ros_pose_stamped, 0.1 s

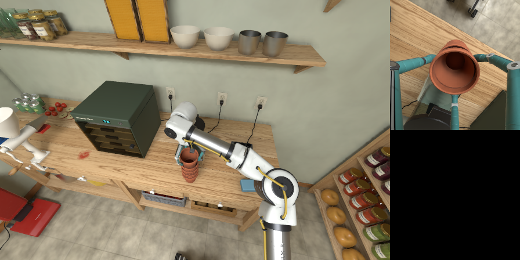R 565 143 230, 2 -2 -100, 0 100 -2, 83, tips 0 -49 199, 41 23 199, -42 23 199. Base. Head 13 47. Camera 150 16 894, 67 15 -73, 22 -97 0
pose: {position: {x: 0.5647, y: 0.1431, z: 0.2301}, orientation: {x: 0.001, y: 1.000, z: -0.009, w: 0.011}}
gripper: {position: 0.0832}
thumb: {thumb_x: 0.0000, thumb_y: -0.0488, thumb_z: 0.1993}
index: {index_x: 0.0414, index_y: 0.0234, index_z: 0.1991}
middle: {middle_x: -0.0415, middle_y: 0.0234, middle_z: 0.1994}
base: {forward: 0.0000, left: 0.0000, turn_left: 0.000}
head: {pan: 0.226, tilt: 0.815}

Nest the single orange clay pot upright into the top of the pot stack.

pose: {position: {x: 0.5643, y: 0.1426, z: 0.2194}, orientation: {x: 0.001, y: 1.000, z: -0.009, w: 0.011}}
gripper: {position: 0.0682}
thumb: {thumb_x: 0.0010, thumb_y: -0.0407, thumb_z: 0.1986}
index: {index_x: 0.0303, index_y: 0.0165, index_z: 0.1981}
middle: {middle_x: -0.0314, middle_y: 0.0174, middle_z: 0.1984}
base: {forward: 0.0002, left: 0.0002, turn_left: 0.000}
